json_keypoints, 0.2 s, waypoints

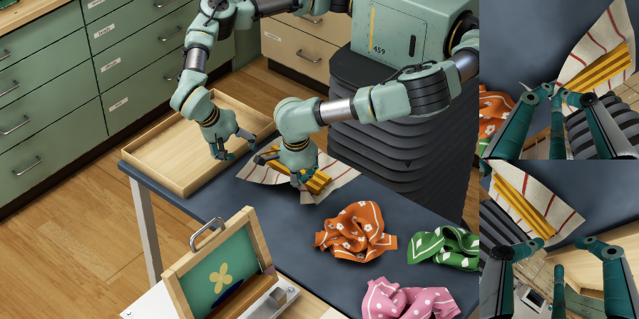R 503 -174 89, -52 11 -85, 23 -94 -26, 54, tips 0 -35 146, 30 18 147, -30 17 147. L 480 2 66, -23 -11 -97, -7 -99 13, 0, tips 0 3 145, 10 -3 150, -2 -7 147. Base. Camera 1529 852 1324, -53 -53 -66, -68 74 -5
{"right": {"points": [564.5, -187.0, 191.2, 493.9, -139.1, 99.0, 511.1, -208.5, 79.6], "thumb": [0.0, -35.1, 146.4], "index": [30.5, 17.5, 146.5], "middle": [-30.2, 17.4, 146.7]}, "left": {"points": [508.5, 14.9, 181.8, 479.7, -8.3, 67.2, 481.1, 11.5, 64.6], "thumb": [0.0, 2.6, 145.4], "index": [10.0, -2.8, 149.7], "middle": [-2.4, -6.6, 147.2]}, "base": [0.0, 0.0, 0.000]}

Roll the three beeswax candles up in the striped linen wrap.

{"right": {"points": [565.9, -182.1, 187.7, 497.4, -131.1, 95.6, 511.6, -201.2, 76.1], "thumb": [0.0, -35.2, 146.4], "index": [30.6, 17.5, 146.5], "middle": [-30.7, 17.2, 146.6]}, "left": {"points": [494.5, 19.6, 185.1, 469.1, -33.8, 74.3, 473.7, 39.6, 62.8], "thumb": [0.0, -27.0, 122.6], "index": [-34.0, 20.2, 104.6], "middle": [33.5, 19.8, 105.8]}}
